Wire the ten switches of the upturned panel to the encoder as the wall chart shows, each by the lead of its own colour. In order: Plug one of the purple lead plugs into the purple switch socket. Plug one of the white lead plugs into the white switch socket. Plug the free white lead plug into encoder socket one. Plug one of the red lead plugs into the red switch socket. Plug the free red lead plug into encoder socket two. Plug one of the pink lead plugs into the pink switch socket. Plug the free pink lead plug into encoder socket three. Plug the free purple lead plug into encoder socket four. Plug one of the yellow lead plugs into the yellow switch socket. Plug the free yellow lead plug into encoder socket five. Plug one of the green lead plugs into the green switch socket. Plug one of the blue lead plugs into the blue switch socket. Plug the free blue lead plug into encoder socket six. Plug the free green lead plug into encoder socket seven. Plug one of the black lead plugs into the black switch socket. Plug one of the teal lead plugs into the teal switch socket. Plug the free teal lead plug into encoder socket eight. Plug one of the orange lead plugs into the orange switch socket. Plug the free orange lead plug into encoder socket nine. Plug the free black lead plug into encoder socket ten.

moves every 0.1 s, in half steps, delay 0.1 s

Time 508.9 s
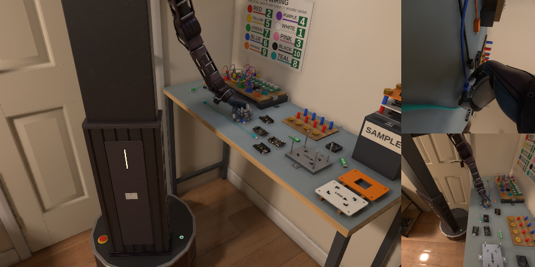C532 R547661532513564425599500517011t514523591i515557591m505537562r492533555l482533550e487572564

Rt501502500i500498501
Rt501504500i500496501
Ri500495500
Ri501495500
Rt501502500i501494500
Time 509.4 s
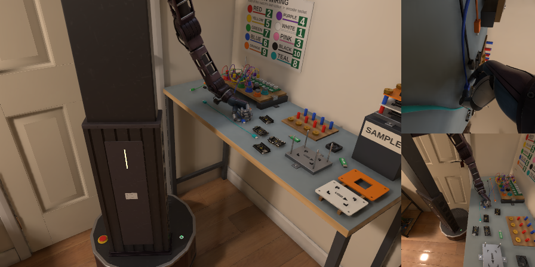C532 R547661533513564425599500517007t514525591i515554592m505537562r492533555l482533550e487572564

hold
Rt500497500i500495500
Rt500499499i500498499
Rt501507496i502492495m500500498r500501499l500500499
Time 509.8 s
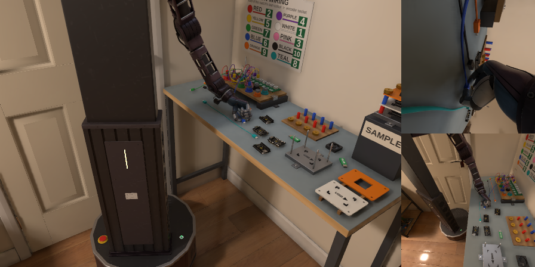C532 R547661533513564425599500517004t514526591i515550592m505537562r492533555l482533550e487572564

Rt502516492i503485490m500500497r500500497l501500498
Rt502518491i503484489
Ri503484490m500500497r500500498l501500498
Ri503483489m500500497r500500498l500500498
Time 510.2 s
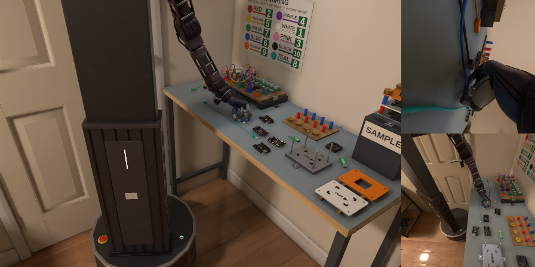C532 R547661532513564425599500517003t515527590i516549591m505537560r492534553l482533548e487572564

Rr500500498
Rm500500497r500500498l500500498
hold
R498496499500498500500t503517490m500500498r500500498l500501498
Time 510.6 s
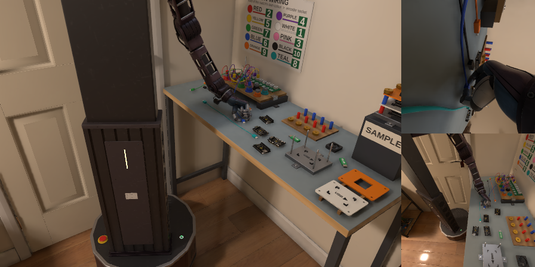C532 R547661533513565425599500517003t514527590i515549592m505537556r492534551l482533545e487572564

R499482502504496498500m500500498r500500498e471498514
R505466511512492494500e449496527
R512454525524488490500t501512494i502488493m500501498r500501498l500501499e431496525
R519450538534482487500t500507496i502492495l500501499e425504506
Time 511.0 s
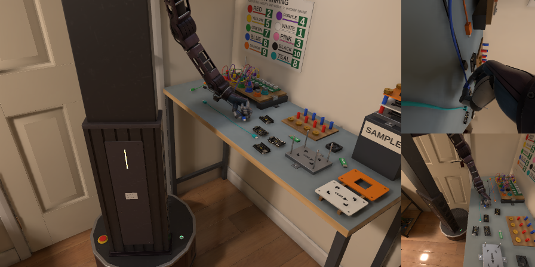C532 R548657534517568429598497521003t515527590i515548592m505537554r492534549l482534544e482572567

R527452551542476486500t500508496
R530458558546474486500t500509495i499490494r500501499
R531462561548472487500t502512494i501489493
R527464558548472487500t502514493i502487492
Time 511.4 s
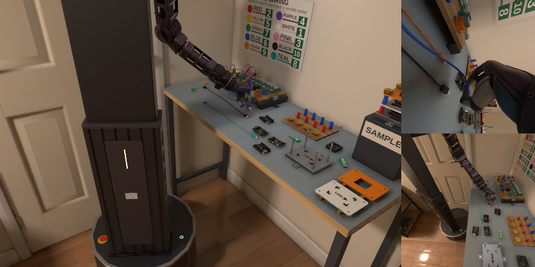C532 R554648546533583455593481532003t514527590i515548592m505538553r492535547l482535543e467574564

R525462555549470490500t502516492i503485491r500501500
R523458551549470493500t502517490i503484489
R520452548550472499500i503484489
R519446545549472503500t503517490
